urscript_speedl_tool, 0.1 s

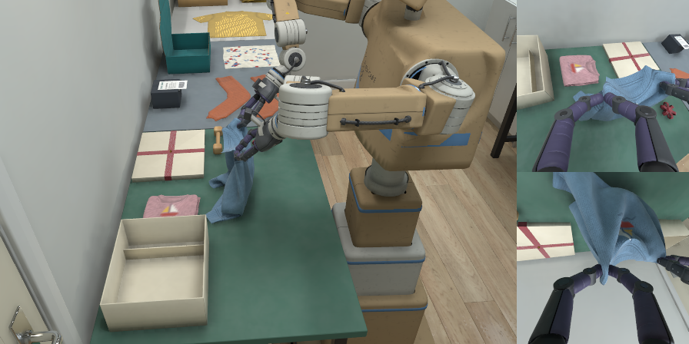R -62 670 1122, -65 67 -38, 27 -26 -93, 1, tips 0 -6 145, 0 11 146. L -61 671 980, -66 66 35, 24 -25 94, 0, tips 0 9 144, 0 -6 144. Base. Camera 1694, -1 60 80, 100 1 0

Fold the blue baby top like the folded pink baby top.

speedl(in_tool([0.092, -0.001, 0.002, -0.03, 0.05, 0.06]), a=5) # right
rq_move(255) # right
set_thumb([0.000, 0.000, 0.000]) # right
set_index([0.000, 0.000, 0.000]) # right
speedl(in_tool([-0.096, -0.002, 0.001, 0.00, -0.07, -0.03]), a=5) # left
rq_move(255) # left
set_thumb([0.000, 0.000, 0.000]) # left
set_index([0.000, 0.000, 0.000]) # left
set_base([0.000, 0.000, 0.00])
